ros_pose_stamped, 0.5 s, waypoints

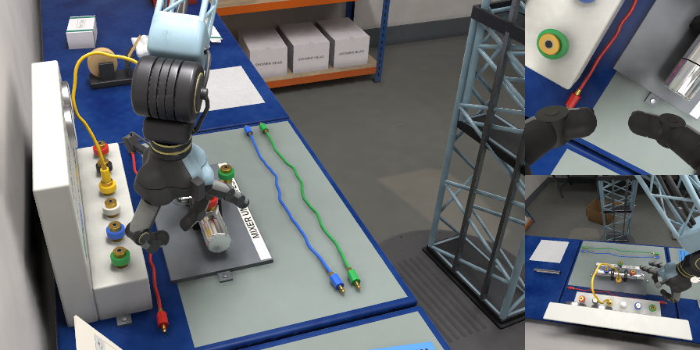R 812 180 917, 2 -13 -99, -92 -38 3, 28, tips 0 -26 158, 30 123 159, 0 25 160, -30 125 157. Base. Camera 998 957 1574, -33 -75 -57, -91 40 0
pose: {position: {x: 0.8122, y: 0.1800, z: 0.9167}, orientation: {x: 0.831, y: -0.553, z: 0.043, w: 0.048}}
gripper: {position: 0.0277}
thumb: {thumb_x: 0.0000, thumb_y: -0.0264, thumb_z: 0.1576}
index: {index_x: 0.0303, index_y: 0.1226, index_z: 0.1589}
middle: {middle_x: 0.0000, middle_y: 0.0246, middle_z: 0.1604}
ring: {ring_x: -0.0303, ring_y: 0.1246, ring_z: 0.1565}
base: {forward: 0.0000, left: 0.0000, turn_left: 0.000}

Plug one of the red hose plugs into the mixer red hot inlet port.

pose: {position: {x: 0.8560, y: 0.2181, z: 0.8415}, orientation: {x: 0.716, y: -0.697, z: -0.023, w: -0.018}}
gripper: {position: 0.0280}
thumb: {thumb_x: 0.0000, thumb_y: -0.0264, thumb_z: 0.1578}
index: {index_x: 0.0303, index_y: 0.1246, index_z: 0.1571}
middle: {middle_x: 0.0000, middle_y: 0.0247, middle_z: 0.1603}
base: {forward: -0.0001, left: 0.0000, turn_left: 0.000}
